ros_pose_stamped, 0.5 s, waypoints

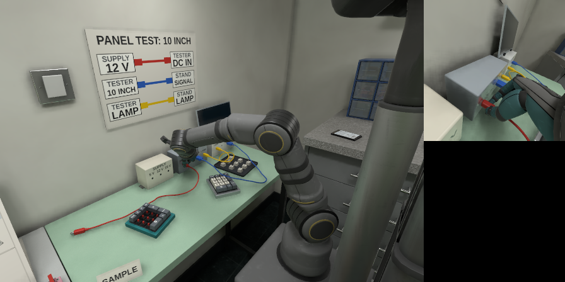R 550 18 47, 46 3 -89, 7 -100 0, 0, tips 10 31 104, 13 49 106, 6 37 53. Base. Camera -71 523 481, 63 -67 -39, -73 -68 -2
pose: {position: {x: 0.5500, y: 0.0182, z: 0.0471}, orientation: {x: -0.971, y: -0.034, z: -0.238, w: 0.009}}
gripper: {position: 0.0000}
thumb: {thumb_x: 0.0103, thumb_y: 0.0306, thumb_z: 0.1043}
index: {index_x: 0.0131, index_y: 0.0489, index_z: 0.1060}
middle: {middle_x: 0.0055, middle_y: 0.0374, middle_z: 0.0532}
base: {forward: 0.0000, left: 0.0000, turn_left: 0.000}

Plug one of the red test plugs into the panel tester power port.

pose: {position: {x: 0.5510, y: 0.0177, z: 0.0468}, orientation: {x: -0.970, y: -0.035, z: -0.238, w: 0.009}}
gripper: {position: 0.0062}
thumb: {thumb_x: 0.0109, thumb_y: 0.0259, thumb_z: 0.1047}
index: {index_x: 0.0130, index_y: 0.0537, index_z: 0.1063}
middle: {middle_x: 0.0055, middle_y: 0.0373, middle_z: 0.0532}
base: {forward: -0.0001, left: -0.0001, turn_left: 0.000}
